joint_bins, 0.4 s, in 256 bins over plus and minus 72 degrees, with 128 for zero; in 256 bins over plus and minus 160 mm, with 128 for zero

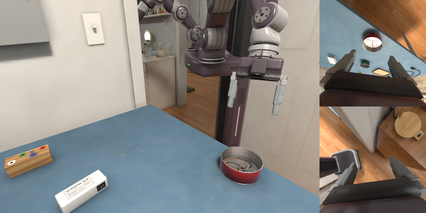R joints -3 37 4 94 35 46 72, 513 -74 940, 5 42 -91, 100 -8 2, 94. L joints 91 22 22 93 31 27 -61, 104 666 944, 23 33 -92, -83 56 -1, 94. Torso joints 663. Base. Camera 355 1081 1148, -2 -91 -41, -100 5 -5

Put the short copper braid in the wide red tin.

128 128 128 128 128 128 128 255 128 127 128 129 128 128 128 255 128 128 128 128
